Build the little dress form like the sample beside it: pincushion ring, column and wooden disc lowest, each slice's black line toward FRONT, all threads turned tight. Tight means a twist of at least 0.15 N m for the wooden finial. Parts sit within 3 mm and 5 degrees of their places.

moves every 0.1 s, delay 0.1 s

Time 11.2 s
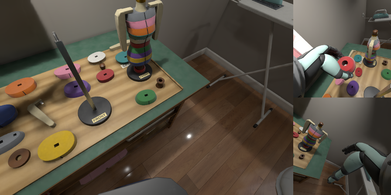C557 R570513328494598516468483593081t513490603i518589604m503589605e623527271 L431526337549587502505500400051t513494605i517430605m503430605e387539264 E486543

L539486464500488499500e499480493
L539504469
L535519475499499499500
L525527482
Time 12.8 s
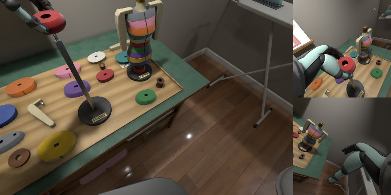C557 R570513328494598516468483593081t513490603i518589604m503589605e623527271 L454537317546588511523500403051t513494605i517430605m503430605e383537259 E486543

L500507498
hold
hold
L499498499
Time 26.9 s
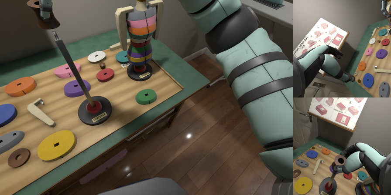C557 R455532318463589473442501582022t512519605i518553605m503554605e545537316 L392513285498598517514517403069t512502604i518420606m503420606e373522203 E486543

R501500498502500497500t501509498m500496499
hold
hold
hold
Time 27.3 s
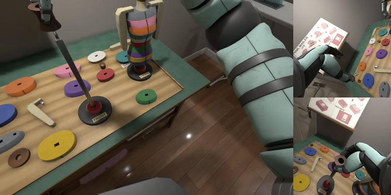C557 R455533318468591475442501582022t513519605i518553605m503554605e544535316 L392513285498598517514517403069t512502604i518420606m503420606e373522204 E486543

hold
hold
R501502499501500499500
R501506499502500498500
R501509499
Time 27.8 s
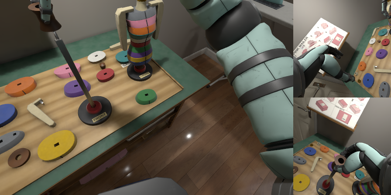C557 R455533318468592476442501582022t513519605i518553605m503554605e544535316 L392513285498598517514517403069t512502604i518420606m503420606e373522203 E486543

R501509499e498512501
R502505499
hold
hold
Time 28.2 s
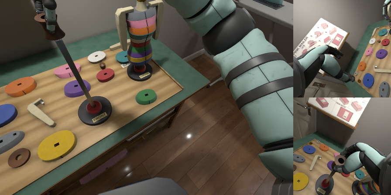C557 R455538318469592477442501581022t513519605i518553605m503554605e544538316 L392513285498598517514517403069t512502604i518420606m503420606e373522203 E486543

hold
hold
R501504499501500500500
R501509499
R501512499
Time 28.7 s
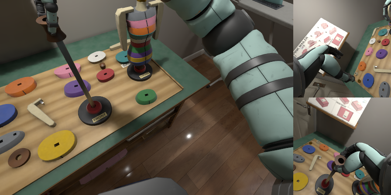C557 R455539318470593478442501581022t513519605i518553605m503554605e544539316 L392513285498598517514517403069t512502604i518420606m503420606e373522204 E486543

R502515499
R502523499
R501531500
R501542499e504535499
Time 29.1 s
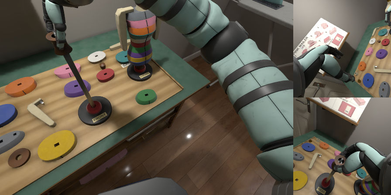C557 R455547318469593478442500582022t513519605i518553605m503554605e546545317 L392513285498598517514517403069t512502604i518420606m503420606e373522204 E486543

R502550499e505542497
R502554499e506544495
R501555499e506544492
R501555499e507542490
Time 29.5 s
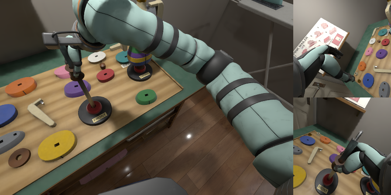C557 R455568318469593478442500582022t513519605i518553605m503554605e548562316 L392514285498598517514517403069t512502604i518420606m503420606e373523204 E486543

R502554499e508540488
R502553499e507538486
R501550499501500500500
R501542499
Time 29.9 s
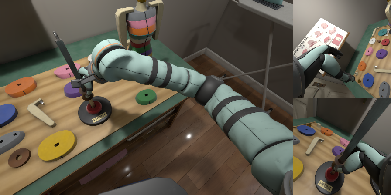C557 R455593318470593478442501581022t513519605i518553605m503554605e552579311 L392514285498598517514517403069t512502604i518420606m503420606e373523204 E486543

R501532499
R501522500
R502515500
R502507499
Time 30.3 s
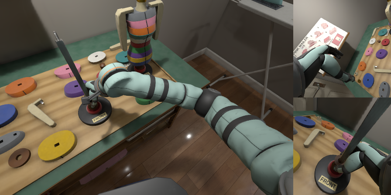C557 R455610318470593478442500581022t513519605i518553605m503554605e554589306 L392514285498598517514517403069t512502604i518420606m503420606e373523204 E486543

R501501499
Rt500510497m501496498
Rt500512497i499493498m501495498
Rt500509498i499494499m500496499
Rt500503500i500498500m500499500
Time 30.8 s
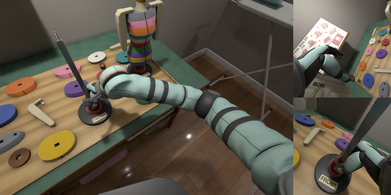C556 R455611318470593478442500581021t513519604i518553605m504554605e554590305 L392514285498598517514517403069t512502604i518420606m503420606e373523204 E486543

R501498500t500499500i500501500m500501500
Rt500499500i500502499m500502500
Rt500498500i500502500m500502500
R502497499t500498500i500503500m500503500
R503495499t500495500i500507500m500507500
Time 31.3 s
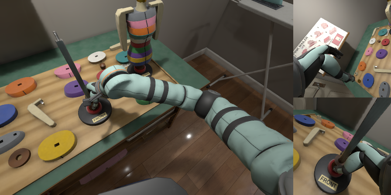C557 R455611318470593478442500581026t513517604i518555605m503556605e554590305 L392514285498598517514517403069t512502604i518420606m503420606e373523204 E486543

R504489501t500490500i500513500m500512500
R506481504t500491500i500513500m500513500
R508475505t500495500i500509500
R509473505m500504500
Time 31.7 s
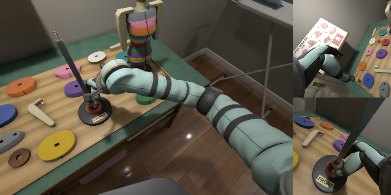C557 R456605319470593478442500581047t513508604i518568605m503569605e555588307 L392514285498598517514517403069t512502604i518420606m503420606e373523204 E486543

R508477504
R506484502
R504491501
hold
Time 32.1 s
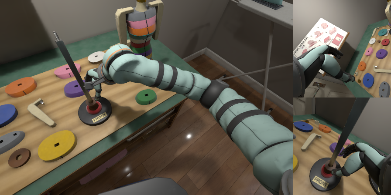C557 R459598321470593478442500581050t513508604i518570605m503571605e557582310 L392514285498598517514517403069t512502604i518420606m503420606e373523204 E486543

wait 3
Lt500501500i500498499m500499500
Lt500508499i500490497m500494499
Lt499518494i500480491m500484494
Lt500524488i500475487m500478490
Lt501521486i500480487m500479489
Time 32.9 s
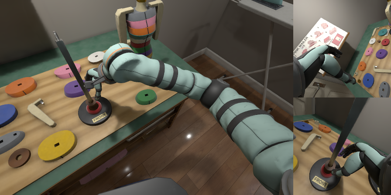C557 R459597321470593478442500581050t513508604i518571605m503571605e557582310 L392514285498598517514517403081t512510603i518410602m503413604e373523204 E486543

Lt499512491m500485492
Lt501505495m500491494
Lt500502497
hold
